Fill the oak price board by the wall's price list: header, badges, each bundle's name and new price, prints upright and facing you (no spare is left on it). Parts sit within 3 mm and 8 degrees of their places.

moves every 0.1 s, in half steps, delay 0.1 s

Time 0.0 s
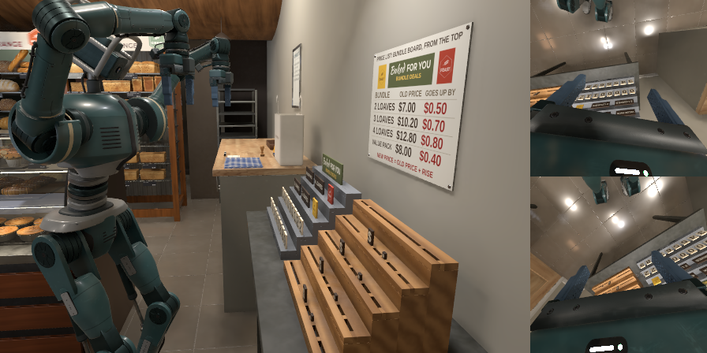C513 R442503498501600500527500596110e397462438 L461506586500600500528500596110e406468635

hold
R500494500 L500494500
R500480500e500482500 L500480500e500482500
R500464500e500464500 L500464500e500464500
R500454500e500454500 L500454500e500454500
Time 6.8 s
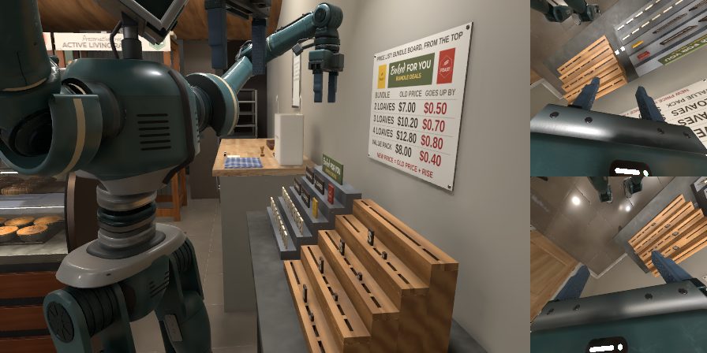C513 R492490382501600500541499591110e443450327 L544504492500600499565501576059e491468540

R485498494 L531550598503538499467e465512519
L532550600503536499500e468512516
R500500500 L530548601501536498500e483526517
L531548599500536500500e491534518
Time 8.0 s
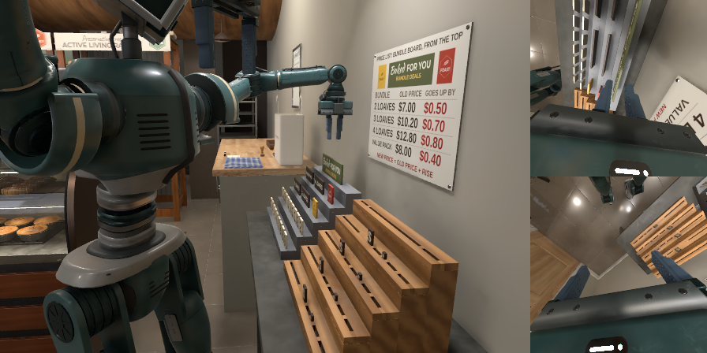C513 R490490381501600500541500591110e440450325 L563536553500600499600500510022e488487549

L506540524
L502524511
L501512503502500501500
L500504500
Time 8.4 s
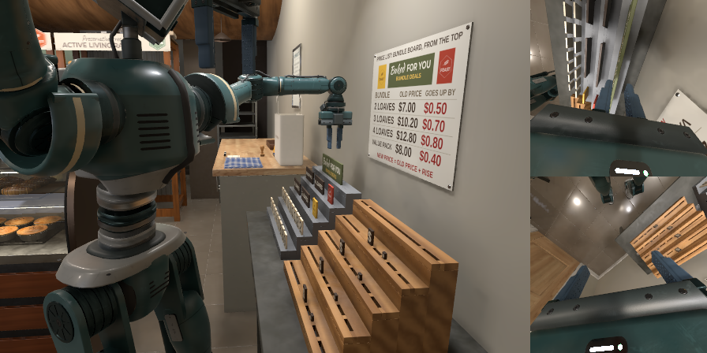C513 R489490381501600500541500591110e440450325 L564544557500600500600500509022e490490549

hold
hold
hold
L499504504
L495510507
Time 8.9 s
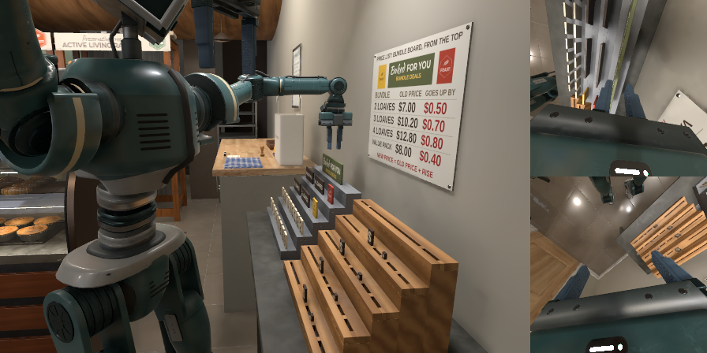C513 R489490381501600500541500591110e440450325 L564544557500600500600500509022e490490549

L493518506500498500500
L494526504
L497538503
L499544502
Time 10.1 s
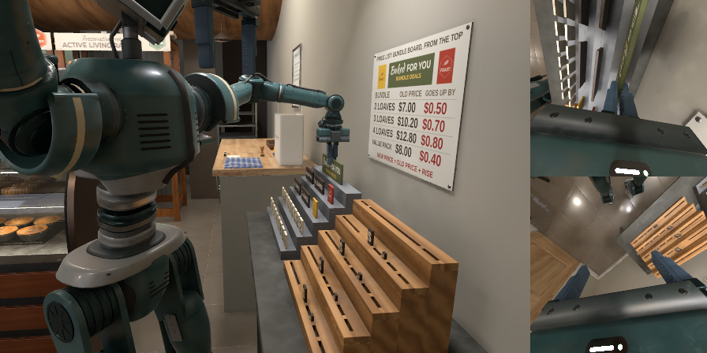C513 R489490381501600500541500591110e440450325 L563559559501600500600499510005e489491549

hold
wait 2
L500490500
L501476498
L500456494
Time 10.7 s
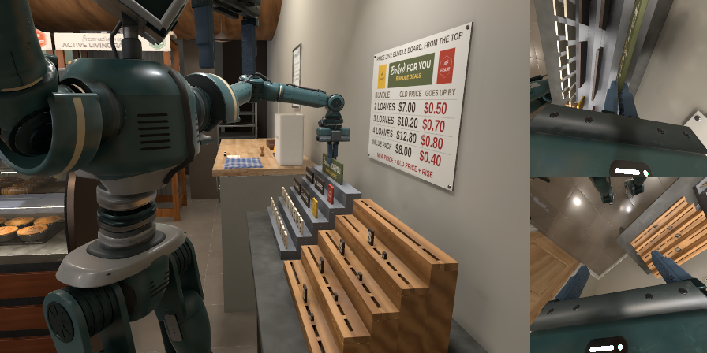C513 R490490381501600500541500591110e440450325 L563557559501600501600499510005e489491549

L500444483
L500452460
L503468435
L506484412
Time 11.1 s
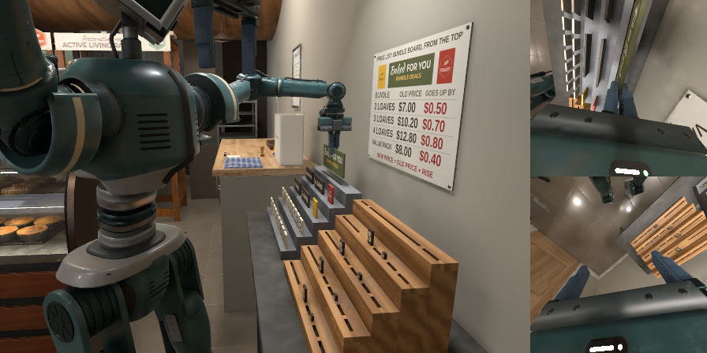C513 R489490381501600500541500591110e440450325 L564548552501600501600499510005e488489549

L507494398
L507498391
L507498391
L507496391
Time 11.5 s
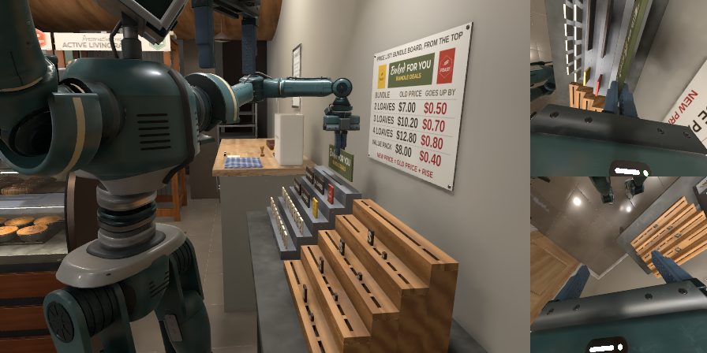C513 R489490381501600500541500591110e440450325 L565546530501600501600499510005e491491549

L509496392499500497500
L510498390500500496500
L510498390498500493500
L510498390498502493500
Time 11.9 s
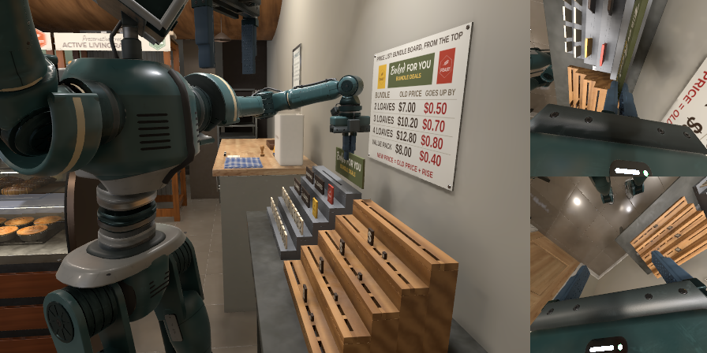C513 R489490381501600500541500591110e440450325 L567546507503600501599497510005e501504546

L510498390499502491500e562564451
L510496390497500490500e558534449
L510496390497500490500e557516447
L508498390498502493500e556508444
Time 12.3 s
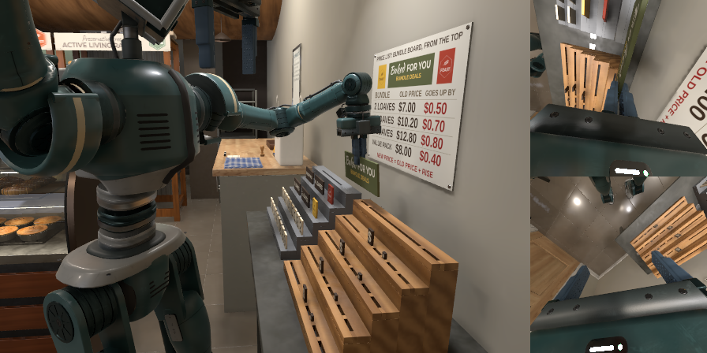C513 R489490381501600500541500591110e440450325 L569545483510600499599490510005e515518535

L510498390498502493500e554496442
L510496390e554484437
L507496391499500497500e551482434
L506498393e549476427
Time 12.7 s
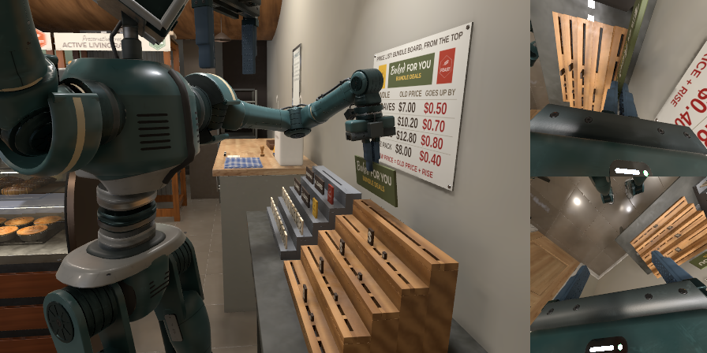C513 R489490381501600500541500591110e440450325 L571545459514599499599487509005e527518522

L506500400e542480428
L506504417
L505510436
L502514460
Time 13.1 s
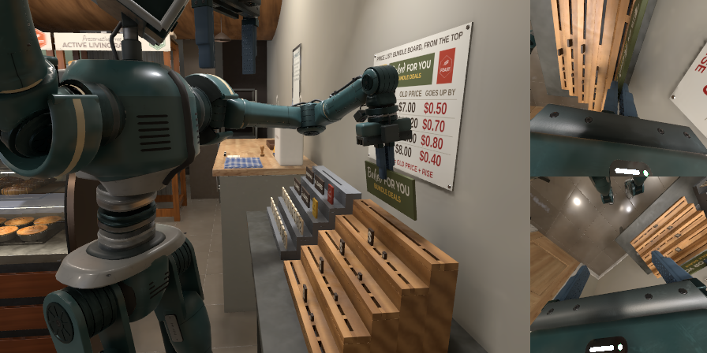C513 R489490381501600500541500591110e440450325 L573546439514599499599486509005e536515507

L500514478
L501508492
hold
hold
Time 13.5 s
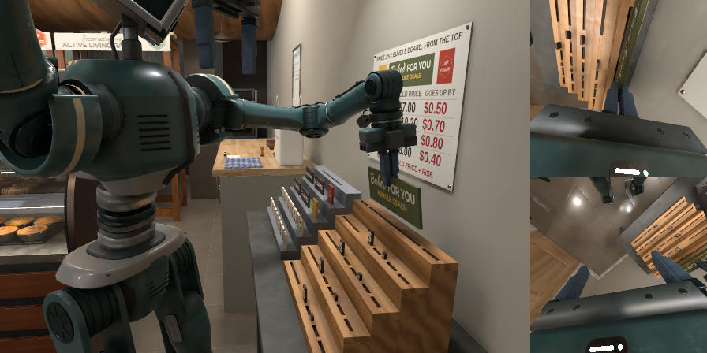C513 R489490381501600500541500591110e440450325 L573548435514599499599486509005e538516502

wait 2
L500502500
L500506500
L500510500
L500510500
L500510500
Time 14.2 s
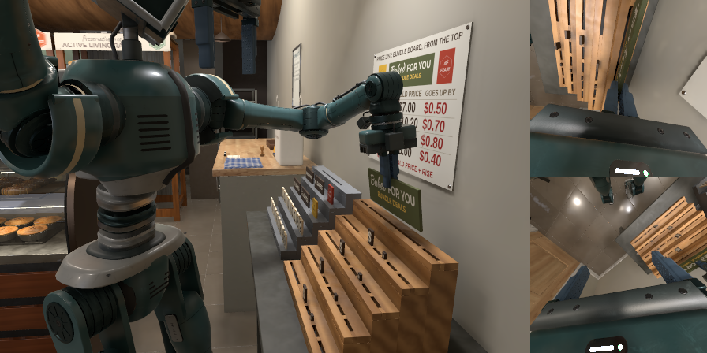C513 R489490381501600500541500591110e440450325 L573549435514599499599486509005e538517502

L501510498
L501510498
L501510498498500499500
L500510500
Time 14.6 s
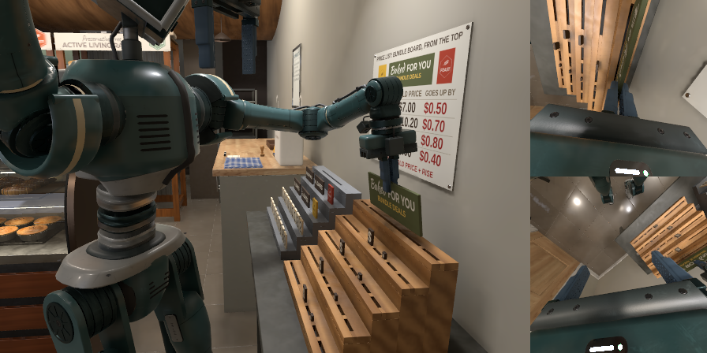C513 R489490381501600500541500591110e440450325 L573552435514599499599486509005e537518502

L500510500
L500510500
L498508499
L494506500
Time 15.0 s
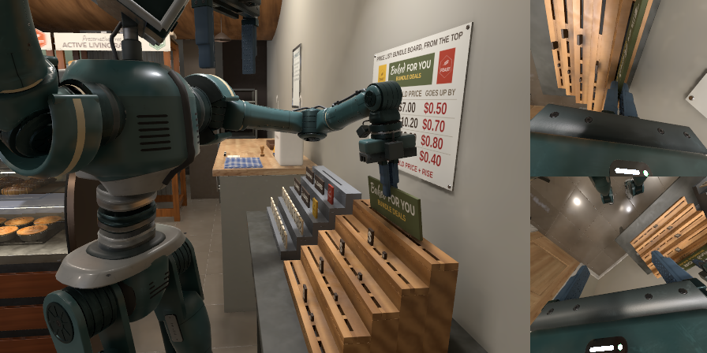C513 R489490381501600500541500591110e440450325 L573554435514599498599486509005e537519503

L491504501
L494502504499500502500
L500504506499500508500
L504506506499498513500
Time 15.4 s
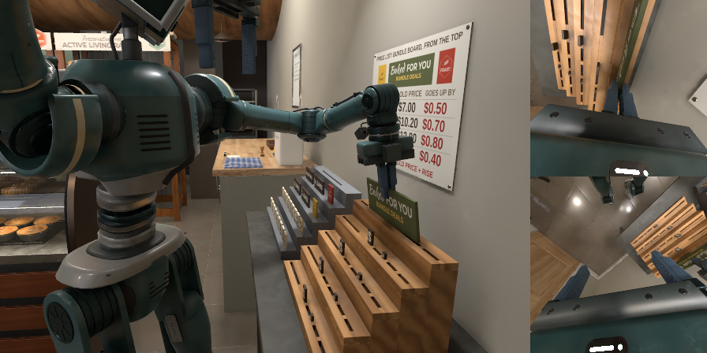C513 R489490381501600500541500591110e440450325 L572555435515599498599486508005e537519503

L506508502500498511500
L504510500500498511500
L504510500502498511500
L504508500502500511500
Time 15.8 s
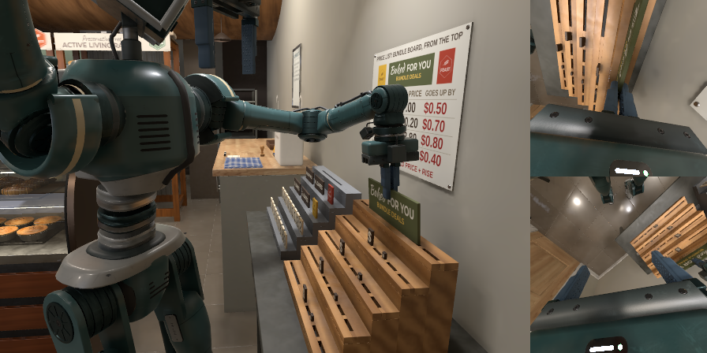C513 R489490381501600500541500591110e440450325 L574556435508600498599492509005e537519502

L503508499501500509500
L503508499
L503508497501500503500
L503506497501500503500
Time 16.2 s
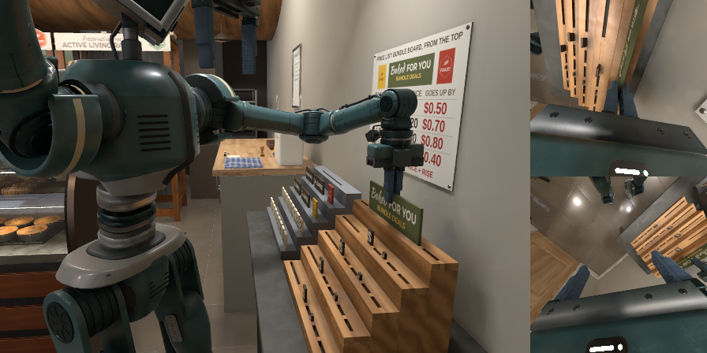C513 R489490381501600500541500591110e440450325 L575558435502600499600498509005e538520500

hold
hold
L500502500500500500517
hold
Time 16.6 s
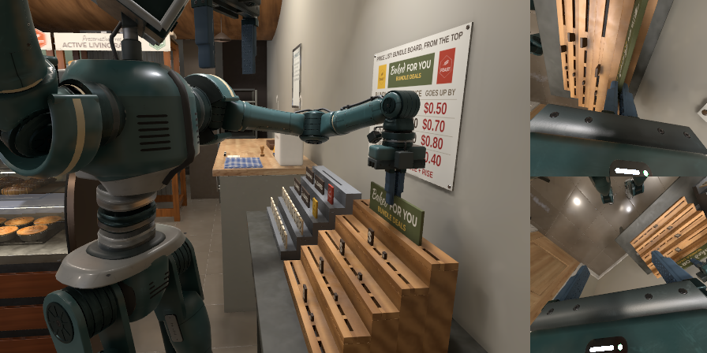C513 R489490381501600500541500591110e440450325 L575559435501600500600499509005e538520498

hold
hold
L500498500
L500490500
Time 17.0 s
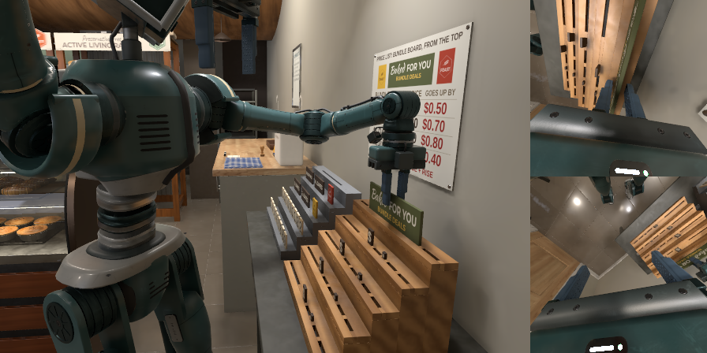C513 R489490381501600500541500591110e440450325 L575559435501600500600499509022e538520498

L499480502
L496464509e502476505
L493450519e499462519
L482458540e491464540
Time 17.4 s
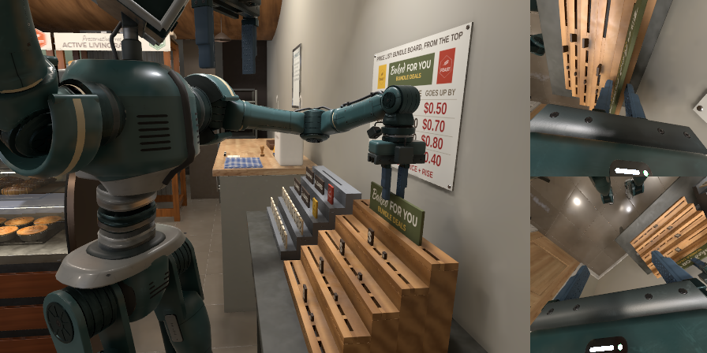C513 R489490381501600500541500591110e440450325 L575555436501600500600499509022e538518499

L473478565
L465496585
L461506596
L460514600
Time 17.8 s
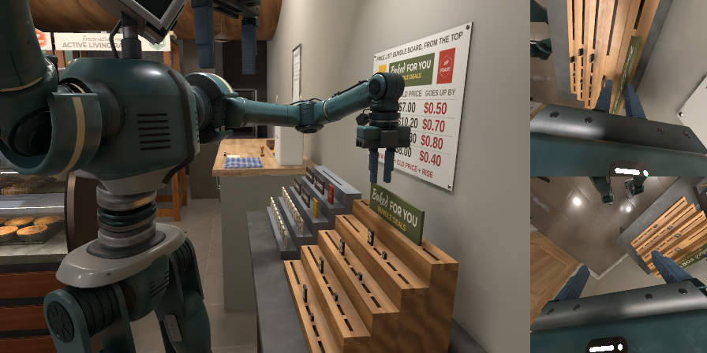C513 R489490381501600500541500591110e440450325 L569549448501600500600499509022e534513512

L460518600
L458524599
L460528598
L460532598
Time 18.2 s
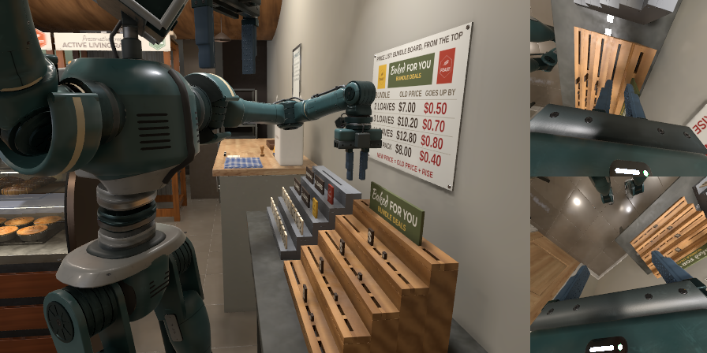C513 R489490381501600500541500591110e440450325 L560553470501600500600499509022e520512532

L461536596
L460542594
L461546592
L464548589
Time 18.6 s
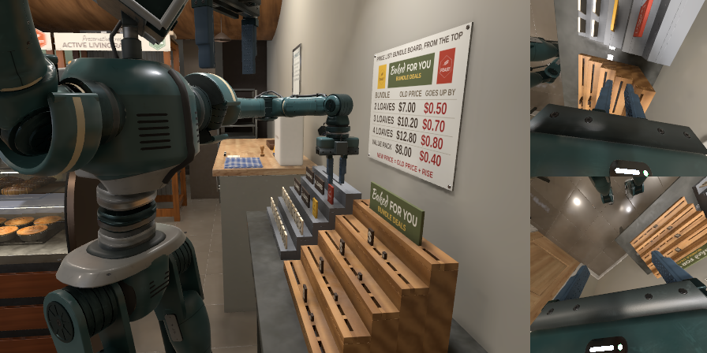C513 R489490381501600500541500591110e440450325 L552561491501600500600499509022e501505546

L469548582
L472546568
L477542553
L486532536
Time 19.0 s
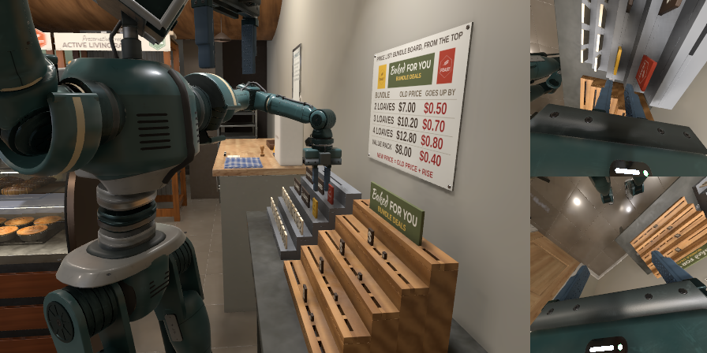C513 R489490381501600500541500591110e440450325 L545571508501600500600499509022e486497551

L492520521
L496510509
hold
hold
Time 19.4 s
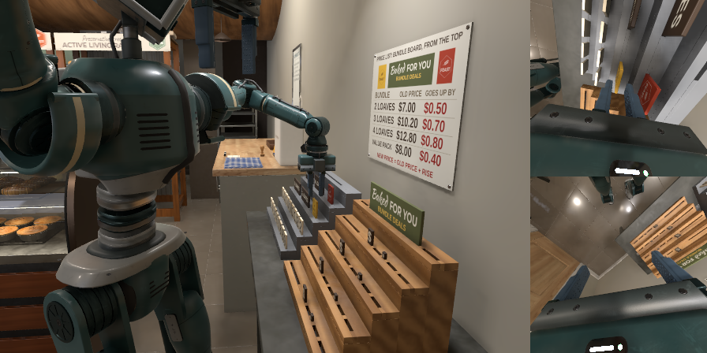C513 R489490381501600500541500591110e440450325 L542576514501600500600500509022e483495552

L500500500
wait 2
L500512500
L500524500
L500532500
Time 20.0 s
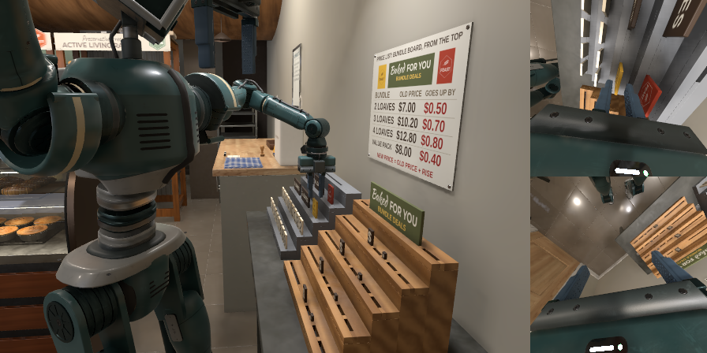C513 R489490381501600500541500591110e440450325 L542578514500600500600500509022e483495552

L500534500
L500526500
L500516500500498500478
L500510500
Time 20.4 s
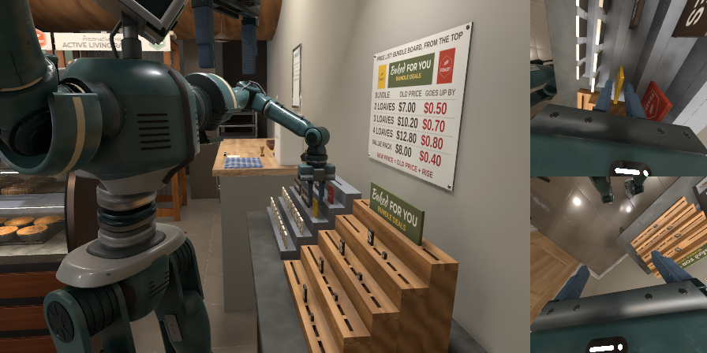C513 R489490381501600500541500591110e440450325 L542584514500600500600500509022e486497551

L500506500500500500500
hold
hold
hold
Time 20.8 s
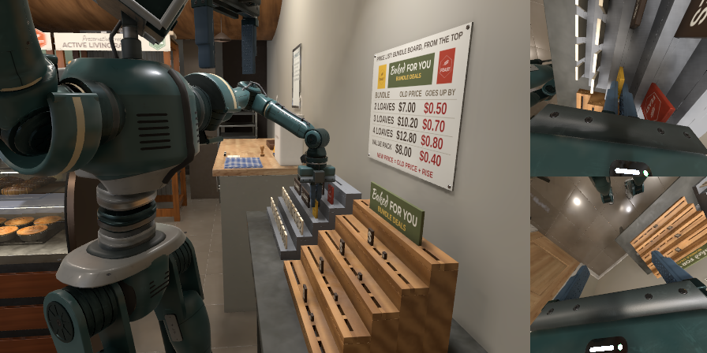C513 R489490381501600500541500591110e440450325 L542585514500600500600500510004e486497551

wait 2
L500492500
L501478498
L501458496
L505442491e486498503
L517430477e499510502
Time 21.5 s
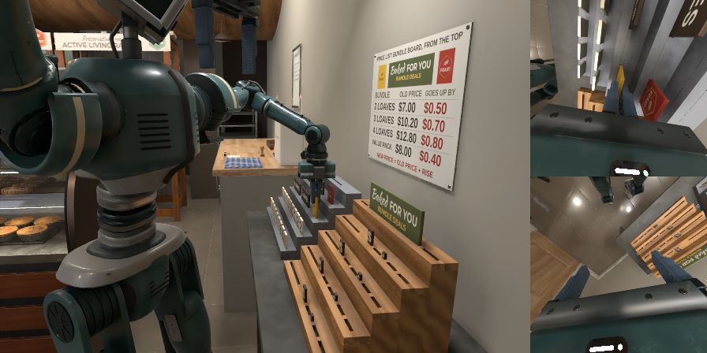C513 R489490381501600500541500591110e440450325 L543580513500600500600500510004e485496551

L530426460
L540430445497500497500
L546438436495500492500
L550442429494502489500
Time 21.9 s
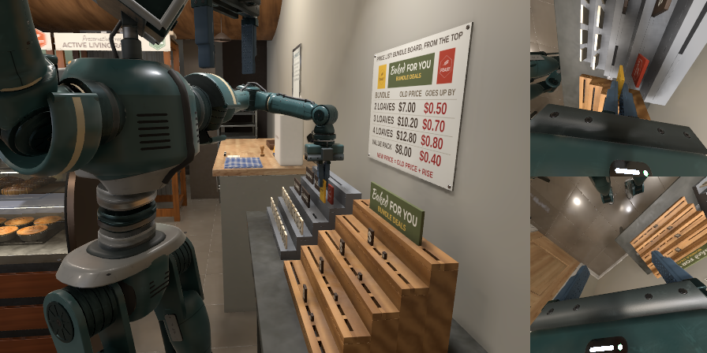C513 R489490381501600500541500591110e440450325 L548565506502600499600498510004e488499551

L556446427490502486500
L556452427491500484500
L553458428492500486500
L548470435495500492500
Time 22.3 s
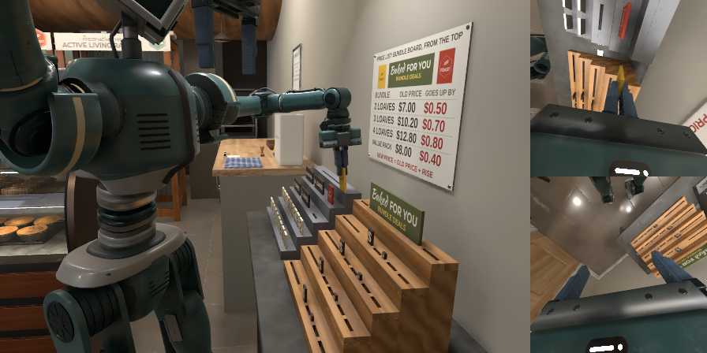C513 R489490381501600500541500591110e440450325 L560553490511599493599489509004e500505546

L540484445
L530504460
L519522473
L509528486
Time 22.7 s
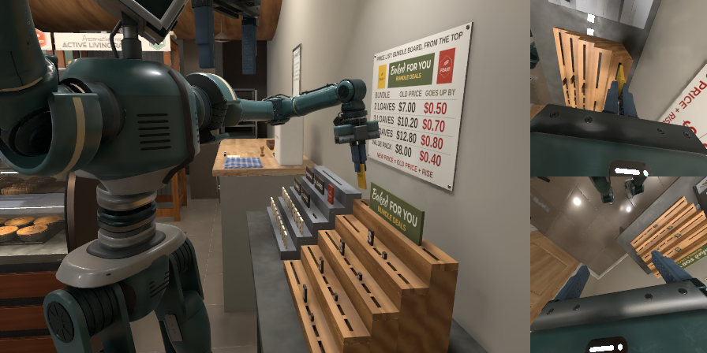C513 R490490381501600500541500591110e440450325 L569550478515598491599486510004e512510539

L505520493
L501510498
hold
hold
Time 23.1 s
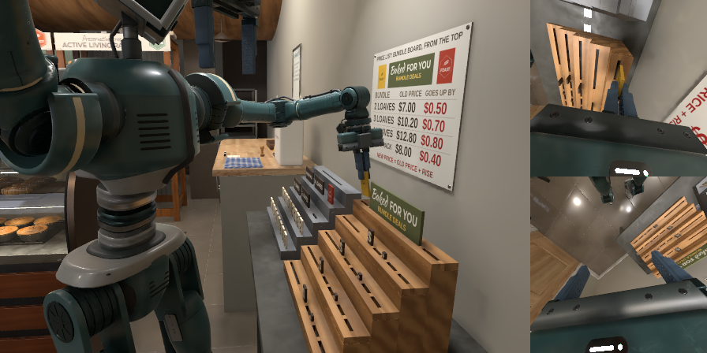C513 R489490381501600500541500591110e440450325 L570554476515598491599486510004e513511537

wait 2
L500502500
L500508500
L499510502500502500500
L499510502
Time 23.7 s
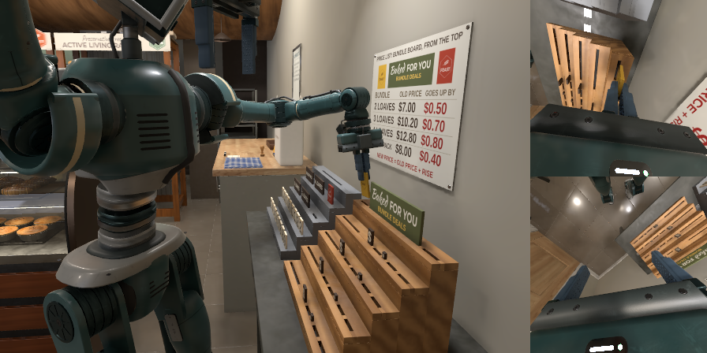C513 R489490381501600500541500591110e440450325 L570555476515598491599486510004e513512537

L500512500
L500512500
L500510500
L500510500501500498500
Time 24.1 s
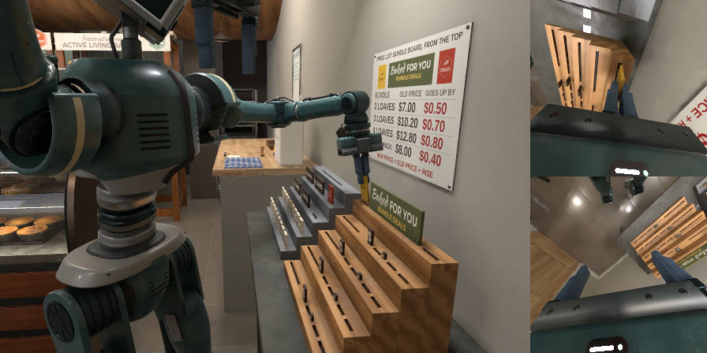C513 R489490381501600500541500591110e440450325 L570557476515598491599486509004e513512538

L496506500
L490504503
L494502504499500504500
L500504504501500509500
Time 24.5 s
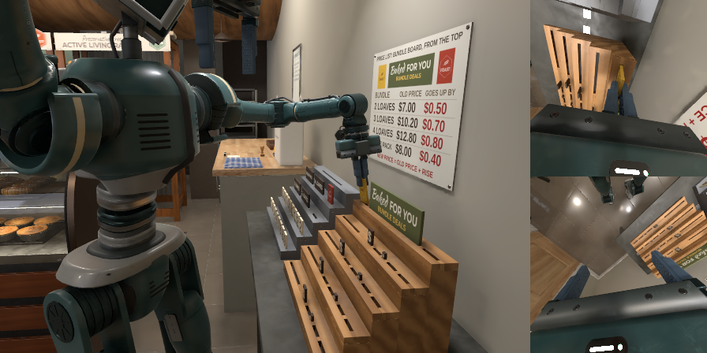C513 R489490381501600500541500591110e440450325 L569559476516598491598485509004e512512538

L503506503504500512500
L504508500506500511500
L504512500508498512500
L504512500508498512500
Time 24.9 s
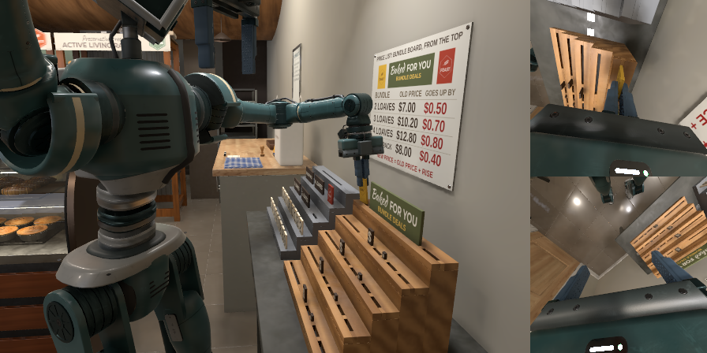C513 R489490381501600500541500591110e440450325 L570559477510599493599491508004e515513536

L504514500508500512500
L503516499507500509500
L503512499e511502489
L503508499503500503500e511500489
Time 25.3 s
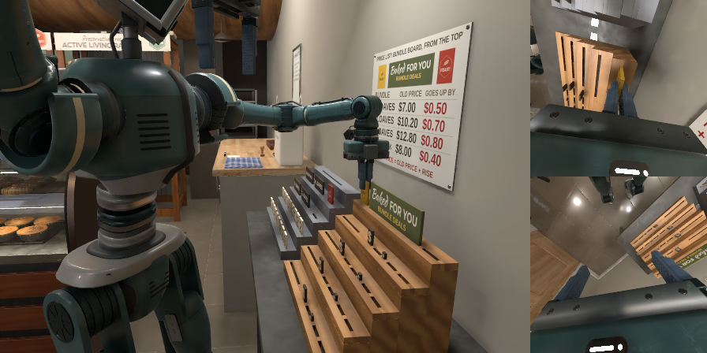C513 R490490381501600500541500591110e440450325 L571561476503600498600498509004e519515532

L503506499503500503500e507498494
hold
L500500500
hold
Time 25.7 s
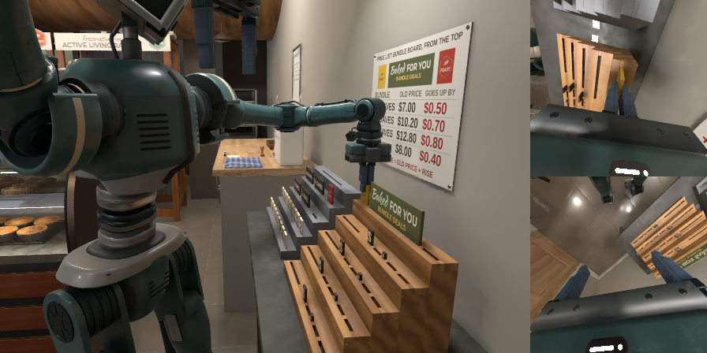C513 R490490381501600500541500591110e440450325 L571562476501600500600500509004e520515531

L500500500500500500517
hold
hold
hold
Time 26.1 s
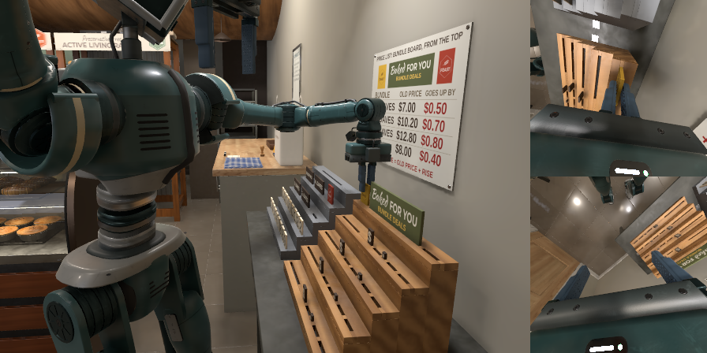C513 R489490381501600500541500591110e440450325 L571562476501600500600499509014e520515531

hold
L499492502
L499480504
L494466517
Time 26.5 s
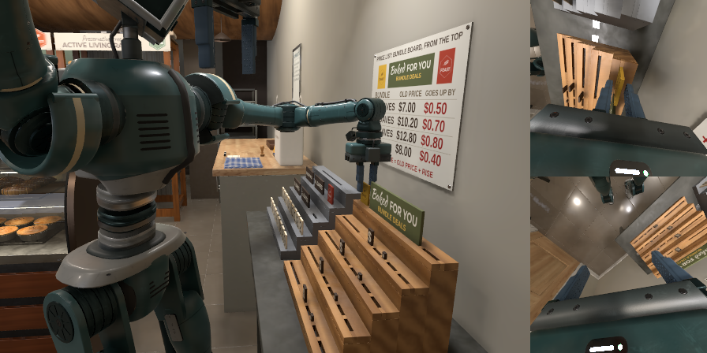C513 R489490381501600500541500591110e440450325 L571562476500600500600500509021e520515531

L486454531
L477458555
L468472580
L462494595
